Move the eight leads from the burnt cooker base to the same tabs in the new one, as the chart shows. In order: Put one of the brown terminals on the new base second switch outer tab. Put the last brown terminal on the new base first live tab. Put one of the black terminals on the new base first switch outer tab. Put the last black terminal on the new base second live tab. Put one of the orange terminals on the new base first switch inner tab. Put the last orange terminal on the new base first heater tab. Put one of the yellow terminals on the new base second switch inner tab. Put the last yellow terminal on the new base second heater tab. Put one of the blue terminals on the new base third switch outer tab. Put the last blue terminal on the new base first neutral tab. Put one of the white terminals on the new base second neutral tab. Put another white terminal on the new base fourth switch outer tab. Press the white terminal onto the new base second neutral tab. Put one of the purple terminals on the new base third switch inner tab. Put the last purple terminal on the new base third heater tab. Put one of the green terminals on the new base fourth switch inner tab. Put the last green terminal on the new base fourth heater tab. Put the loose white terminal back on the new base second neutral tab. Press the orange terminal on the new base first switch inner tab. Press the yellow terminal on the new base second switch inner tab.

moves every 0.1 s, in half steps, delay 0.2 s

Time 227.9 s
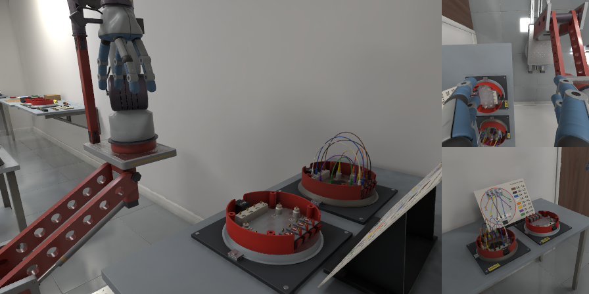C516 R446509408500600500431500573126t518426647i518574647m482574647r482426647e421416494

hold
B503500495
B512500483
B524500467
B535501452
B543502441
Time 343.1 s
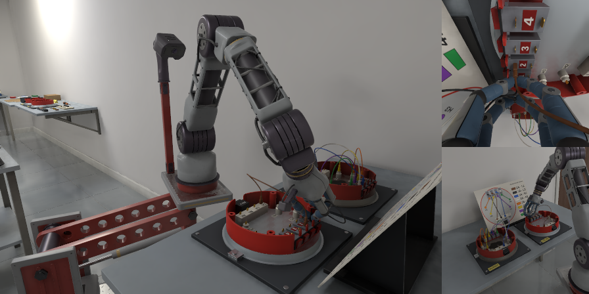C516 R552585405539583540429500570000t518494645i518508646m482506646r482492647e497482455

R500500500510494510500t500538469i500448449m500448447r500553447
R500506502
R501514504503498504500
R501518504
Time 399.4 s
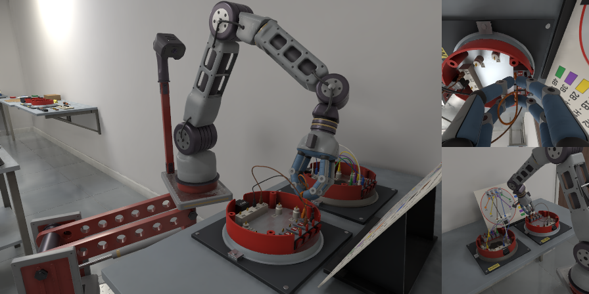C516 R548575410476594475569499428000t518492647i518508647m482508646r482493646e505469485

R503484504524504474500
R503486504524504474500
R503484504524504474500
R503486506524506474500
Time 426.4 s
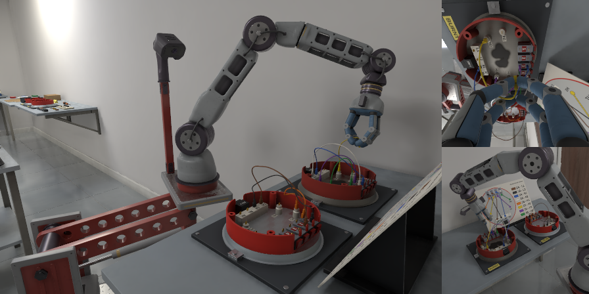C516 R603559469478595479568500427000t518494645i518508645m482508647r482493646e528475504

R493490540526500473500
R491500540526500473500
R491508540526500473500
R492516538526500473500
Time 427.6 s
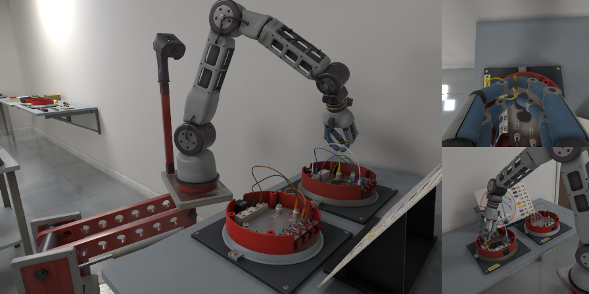C516 R600571490535587534568501427000t518494645i518508645m482508647r482493646e506465502

R500538500505500495500
R500522500
hold
hold
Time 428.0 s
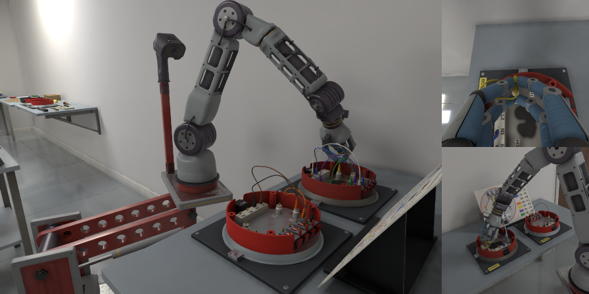C516 R600579490540583539568501427000t518494645i518508645m482508647r482493646e509467499

hold
hold
Rm500504500r500496501
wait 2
Rr500498500
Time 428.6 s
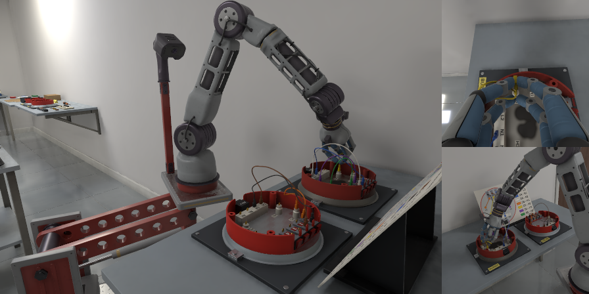C516 R600579490540583539568501427000t518494645i518508645m482510647r482491646e509467499

hold
hold
hold
hold
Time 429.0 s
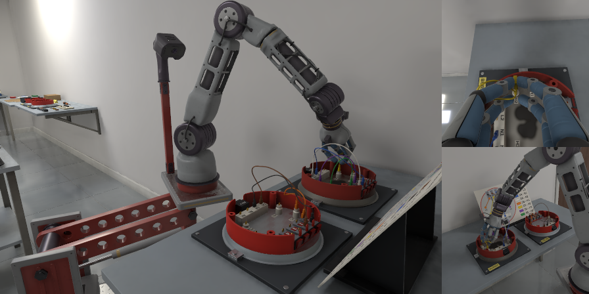C516 R600579490540583539568501427000t518494645i518508645m482512647r482489647e509467499

hold
R500508502
R500518502
R503524504
R505524505
R508522509
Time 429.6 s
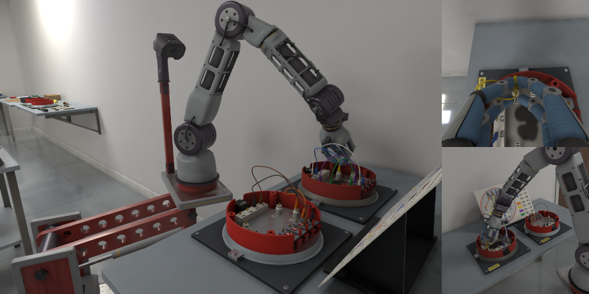C516 R600581490540583539568501427000t518494645i518508645m482512647r482489647e511468498

R510518508
R510514508
R507510507
hold
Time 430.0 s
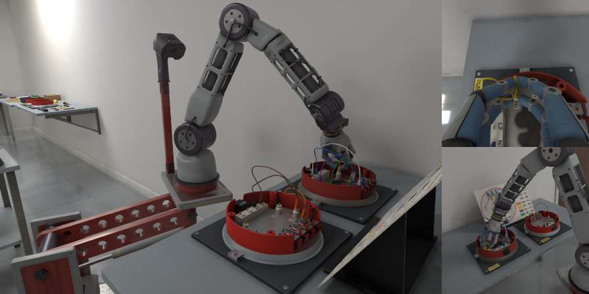C516 R602586492540583539568501427000t518494645i518508645m482512647r482489647e515469497

hold
hold
Rm500496500r500503500
hold
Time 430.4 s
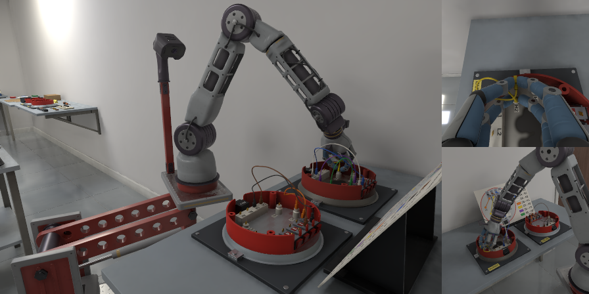C516 R603587492540583539568501427000t518494645i518508645m482512647r482489647e515470497

hold
Rm500496499
Rm500494498r500504499
Rm500492497r500505499
hold
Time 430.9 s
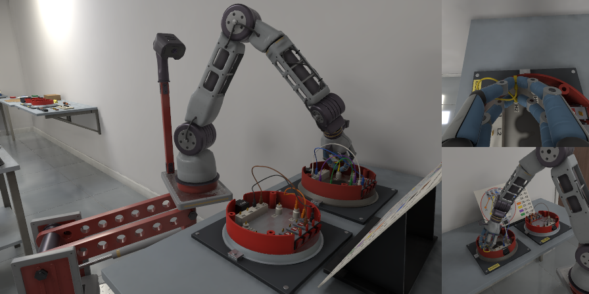C516 R603586492540583539568501427000t518494645i518508645m482510647r482490647e515470497

hold
Rm500498499r500502499
Rm500497498r500503498
Rm500495497r500504497
Rm500494497r500505497
Rt500526483i500459468m500491496r500509496
Rt501512494i500480490m500476487r500524488
Rt501521487i500467479m500464476r500536477
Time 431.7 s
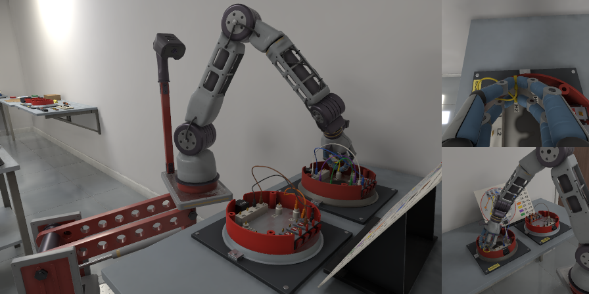C516 R603587492540583539568501427000t518494645i518508645m482510647r482491646e515470497

Rt501525485i500464476m500461473r500538474
hold
hold
hold
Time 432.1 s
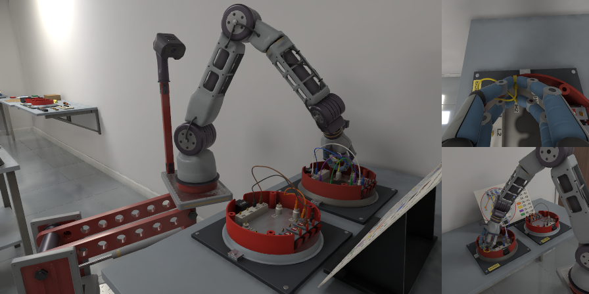C516 R603587492540583539568501427000t518493645i518508645m482508646r482493646e515470497

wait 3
R500498500t500526483i500462473m500460471r500539471
R500496500t500528482i500461471m500459469r500540470
R500494500t500530480i500459468m500457466r500543466
R498490498t500533476i500455462m500453459r500546460
R498488498t500536472i500452456m500450453r500549454
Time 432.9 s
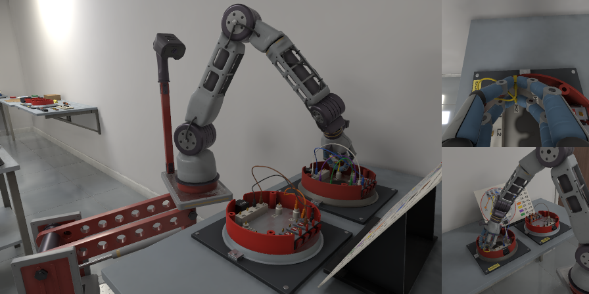C516 R603587492540583539568501427000t518493645i518508645m482508646r482493646e515470497

R498486498t500537470i500450452m500449449r500550450
R498484498
R498482498i500450453
R500486500t500535473i500452456m500450453r500548454
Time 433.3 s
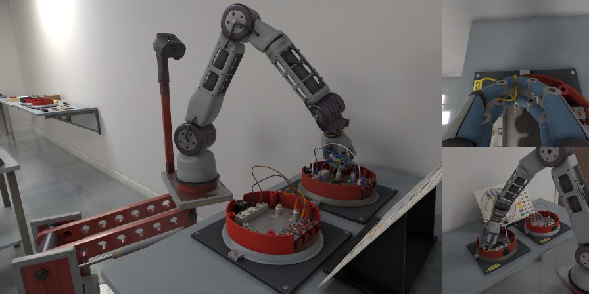C516 R603585492540583539568501427000t518494645i518508645m482508646r482493645e514469498

R502488502t500530479i500456465m500455463r500544464
R500492500t500527483i500460471m500459469r500540470
hold
Rt500527482
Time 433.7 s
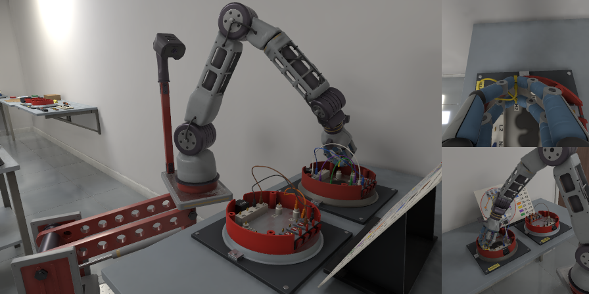C516 R603582492540583539568501427000t518494645i518508645m482508646r482493645e512468499

hold
R500498502t500526483i500462473m500460471r500539471
R500476502498500502500t500524485i500464476m500462474r500537474
R500450500497500505500t500523486i500466477m500464475r500535476
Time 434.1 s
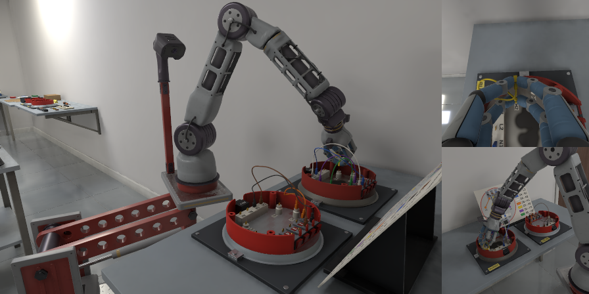C516 R603581492540583539568501427000t518493645i518508645m482508646r482493646e512468499

R500424498492500510500t500522487i500467479m500465477r500534478
R499408494487500517500t500521488i500468480m500466478r500533479
R491406485485502521500i500469481m500467479r500532479
R481414471484502523500t500522487i500467479m500466477r500534477
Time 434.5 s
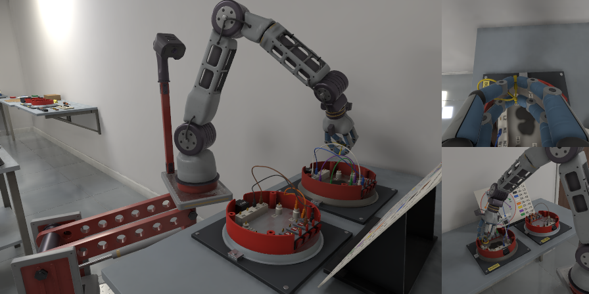C516 R602566492534588533568502427000t518493645i518508645m482508646r482493646e505465503

R468432455482500523500t500525485i500464476m500462474r500537474
R459452440482500523500t500527482i500461472m500460470r500540470
R451472429482502523500t500528481i500460470m500458468r500541468
R446486422480502524500i500460471r500541469
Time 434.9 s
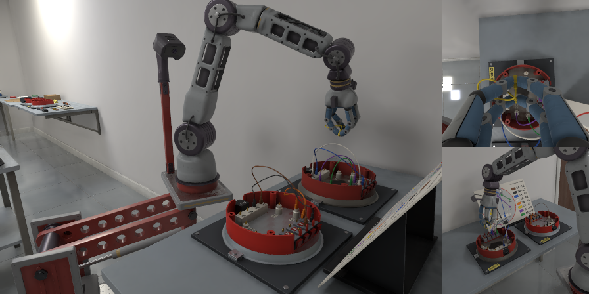C516 R595551482518596521567503426000t518493645i518508645m482508646r482493646e501463505

R445496420480502524500t500528482m500459469
R445500418482502523500
R444502421482500523500
R444502421480500524500
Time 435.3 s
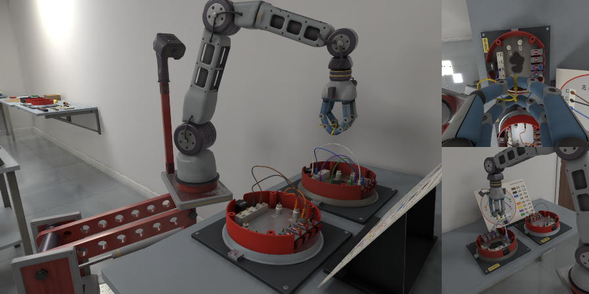C516 R583549464502600506565504424000t518493645i518508645m482508646r482493646e501464503

R444504421480500524500
R443504419480502524500
R444504421480502524500
R445504420480500524500
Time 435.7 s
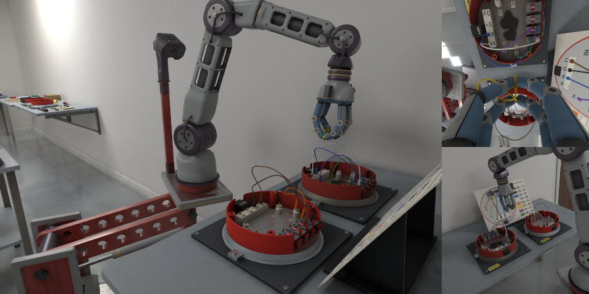C516 R570549446485598491563503423000t518493645i518508645m482508646r482493646e502464499

R445504418480500524500
R445504420480500524500
R444506421480500524500
R444512421479500522500
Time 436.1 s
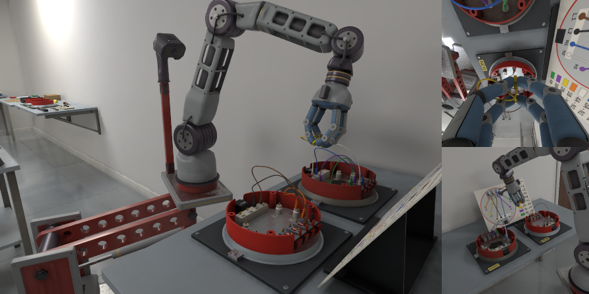C516 R558549427468592477562502422000t518493645i518508645m482508646r482493646e504466495

R447526426479500522500
R454542433480500524500
R464562447481500522500
R473580464483500517500
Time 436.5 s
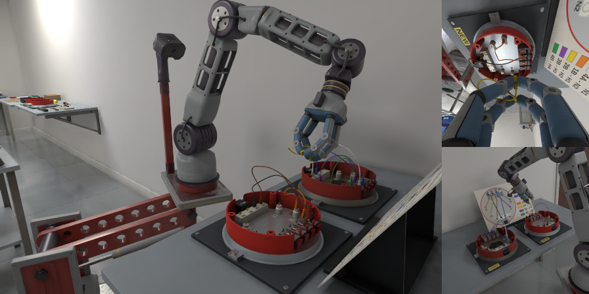C516 R546554410453581464561500421000t518493645i518508645m482508646r482493646e507469489

R484588480488500512500
R494584491493500507500
R497566496t500525484i500463475m500462473r500538473
R498544498t500519489i500470482m500469481r500531481
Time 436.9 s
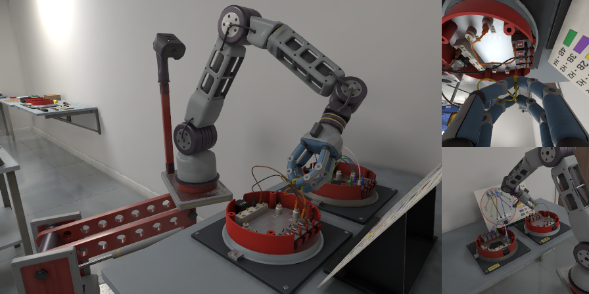C516 R542571405446572457561499421000t518493645i518508645m482508646r482493646e515474482

R498522498i500471483r500530481
R500508500
hold
hold
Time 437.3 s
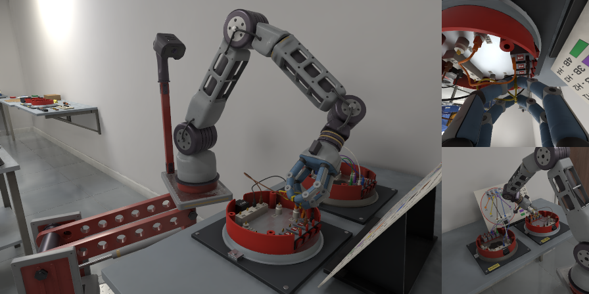C516 R542577404445572457561499421000t518493645i518508645m482508646r482493646e517476480

hold
R495504495500492500500
R492506491500486500500
R490510490500488500500
R492516491500492500500
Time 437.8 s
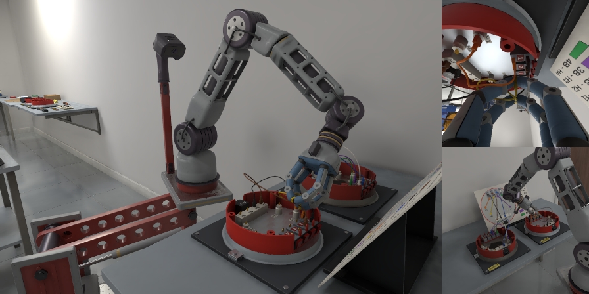C516 R541578403448572454565499424000t518493645i518508645m482508646r482493646e516475480

R493516493
R495514497
R498510498
hold
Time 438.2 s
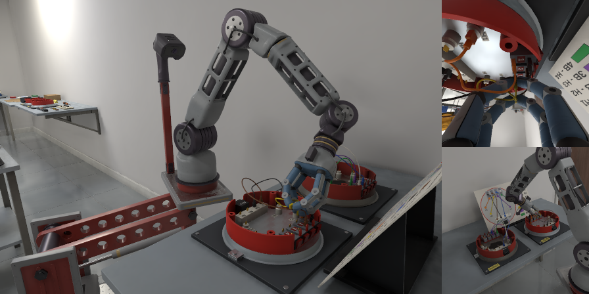C516 R540581402449572452568499426000t518493645i518508645m482508646r482493646e516476479

hold
hold
R500502498498494498500
R498504498498490498500
R496504499498492498500
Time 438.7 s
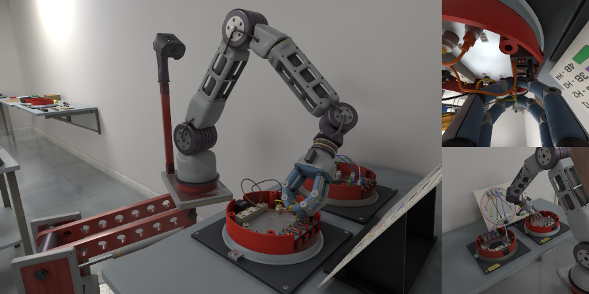C516 R540582402450572452568499427000t518493645i518508645m482508646r482493646e516476480

R496504499
R498506498500498498500
R500506498
R502506500
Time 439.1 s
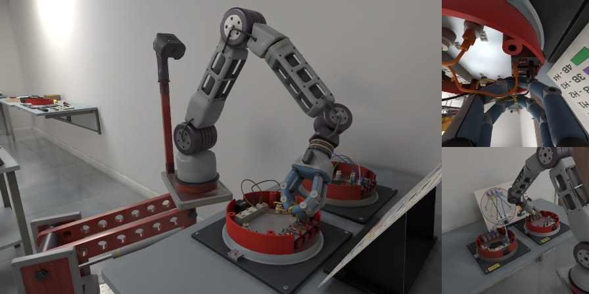C516 R539583401453572449572497430000t518493645i518508645m482508646r482493646e515475480

Rt500523487i500467479m500465477r500534477
R500504498t500525484i500464475m500462473r500537473
R497504496t500528482i500461471m500459469r500540469
R498502498
